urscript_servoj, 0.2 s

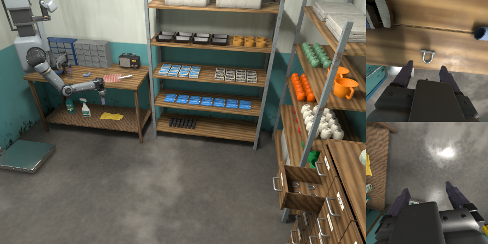R joints 19 -7 -28 65 -32 -85 61, 463 9 43, 0 0 -100, 0 -100 0, 94. L joints 6 20 72 70 18 -92 -37, 159 742 82, 0 0 -100, 81 -58 0, 70. Torso joints 596. Base. Camera 407 -2448 1382, 28 78 -56, 94 -34 0
servoj([0.3388, -0.1260, -0.4828, 1.1353, -0.5631, -1.4785, 1.0568]) # right
rq_move(0) # right
servoj([0.1009, 0.3553, 1.2620, 1.2260, 0.3056, -1.5978, -0.6377]) # left
rq_move(65) # left
set_torso([0.596])
set_base([0.000, 0.000, 0.0000])

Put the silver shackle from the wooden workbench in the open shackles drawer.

servoj([0.1031, 0.3539, 1.2639, 1.2156, 0.3037, -1.5852, -0.6381]) # left
set_base([0.000, 0.000, 0.0006])
